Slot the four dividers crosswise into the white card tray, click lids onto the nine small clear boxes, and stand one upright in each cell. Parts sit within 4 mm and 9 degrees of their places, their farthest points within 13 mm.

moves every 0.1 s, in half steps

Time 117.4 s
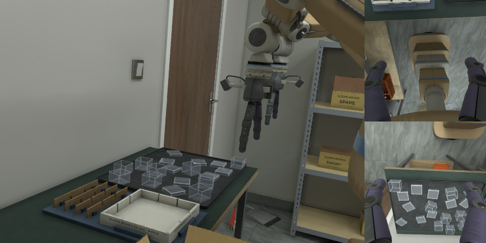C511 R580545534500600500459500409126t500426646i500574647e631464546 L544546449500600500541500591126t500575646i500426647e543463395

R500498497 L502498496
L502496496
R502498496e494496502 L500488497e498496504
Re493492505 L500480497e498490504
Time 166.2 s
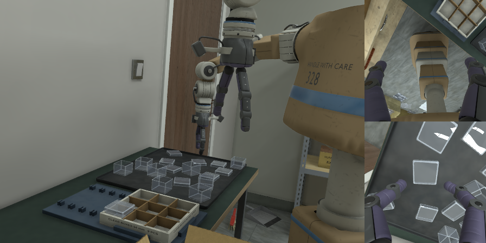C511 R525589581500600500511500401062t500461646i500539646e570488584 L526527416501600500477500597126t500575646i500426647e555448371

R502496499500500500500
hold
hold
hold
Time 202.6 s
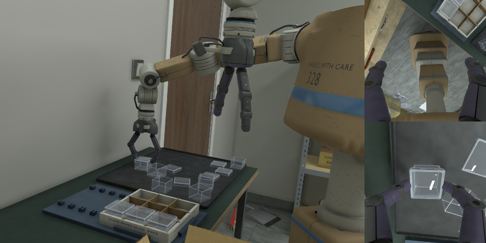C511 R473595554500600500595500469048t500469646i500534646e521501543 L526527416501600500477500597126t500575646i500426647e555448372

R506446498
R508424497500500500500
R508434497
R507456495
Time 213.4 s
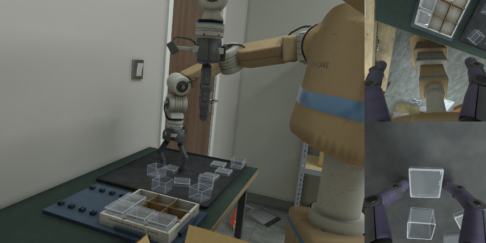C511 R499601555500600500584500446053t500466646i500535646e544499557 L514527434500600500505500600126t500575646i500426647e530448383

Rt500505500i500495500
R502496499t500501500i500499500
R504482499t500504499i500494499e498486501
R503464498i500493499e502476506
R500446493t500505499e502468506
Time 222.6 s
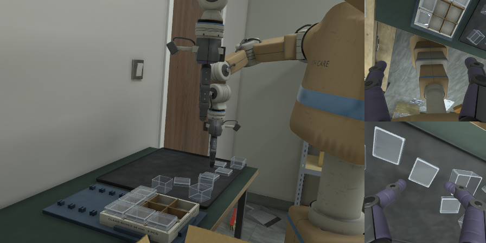C511 R536588543500600500488500401063t500460646i500539647e565492575 L514527435501600500505500600126t500575646i500426647e529447383

R566502583500544500500
R562502576502540499500
R547502555502530499500
R533500536502520499500
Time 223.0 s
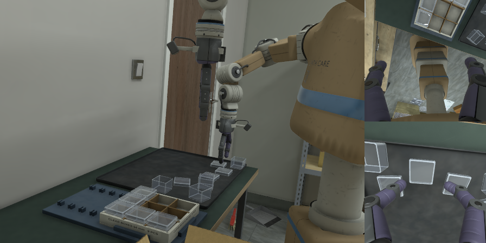C511 R547589557500600500462500407063t500460646i500539647e584490581 L514527435501600500505500600126t500575646i500426647e529447383

R515496514
R505496504500502500500
hold
hold
hold
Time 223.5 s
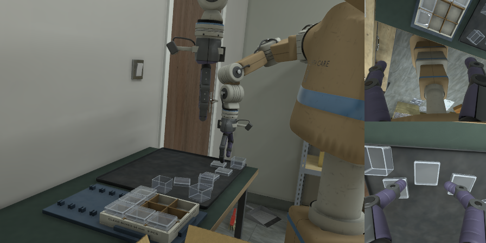C511 R548589559500600500460500408063t500460646i500539647e587490582 L513527435501600500505500600126t500575646i500426647e529447383

hold
hold
R498496494
R497496492
hold
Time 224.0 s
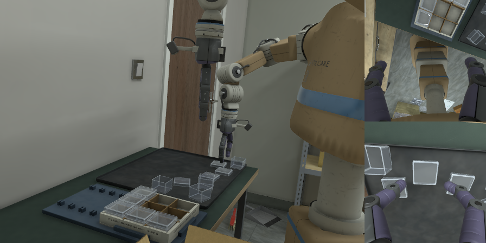C511 R548589558500600500461500408063t500460646i500539647e586490582 L513527434501600500505500600126t500575646i500426647e529447383

hold
R503512498501502502500
R503528498
R504538499
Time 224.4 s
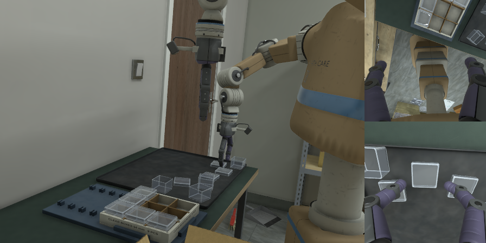C511 R548593558500600500460500408063t500460646i500539647e585491582 L514527434501600500505500600126t500575646i500426647e529447383

R503542500
R502536499
R502526496t500505500i500495500
R502512496
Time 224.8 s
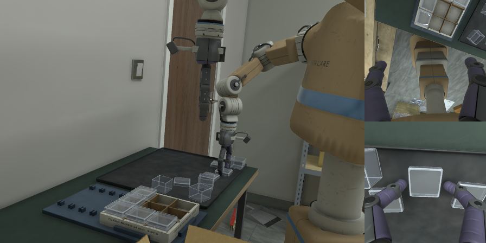C511 R548601558500600500460500408059t500462646i500538646e582494581 L513527435501600500505500600126t500575646i500426647e529447383

R502504499t500505500i500495500
R503502500t500505500i500495500
Rt500505500
R503500500t500505500
R503498500t500500501i500500501
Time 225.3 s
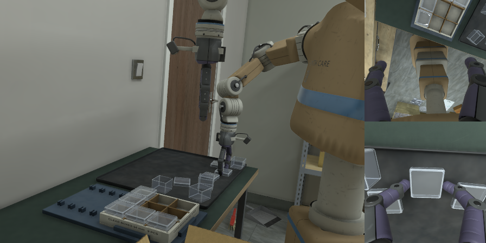C511 R548601558500600500460500408053t500467646i500537646e582494581 L514527434501600500505500600126t500575646i500426647e529447383

R503484500t500503500i500494500
R502466499t500503499i500492499
R498444494t500505499i500491499
R496438483500498500500t500505499
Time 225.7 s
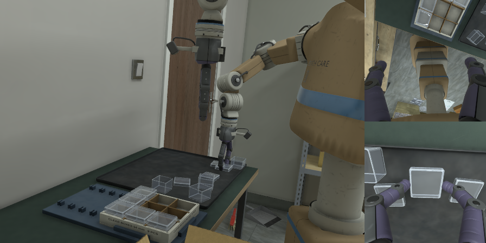C511 R548595558499600500460500408051t500468646i500535646e584492581 L513527435501600500505500600126t500575646i500426647e529447383

R486456463500494500500
R473478441502490499500
R462492422502486499500e414508475
R455496412500484500500
